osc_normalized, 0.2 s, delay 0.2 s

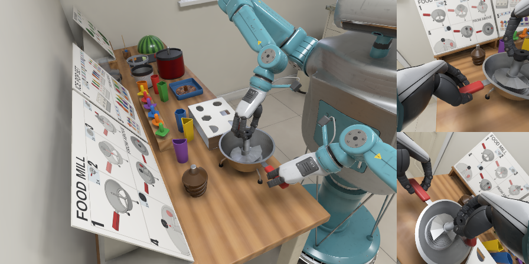R 436 -124 928, 0 1 -100, 99 17 0, 22, tips 15 28 124, 24 64 125, 6 64 125. L 443 27 875, -1 -50 -87, -100 2 0, 19, tips 15 -27 125, 24 -61 126, 7 -61 125. Base. Camera 798 333 1404, -31 -71 -63, -89 46 -8

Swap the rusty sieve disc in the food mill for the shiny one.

[0.003, -0.002, -0.001, -0.007, 0.001, -0.605, 0.86, 0.000, 0.000, 0.000, 0.000, 0.000, 0.000, 0.000, 0.000, 0.000, 0.000, 0.000, 0.000, 0.000, 0.000, 0.000, 0.91, 0.000, 0.000, 0.000, 0.000, 0.000, 0.000, 0.000, 0.000, 0.000, 0.000, 0.000, 0.000]
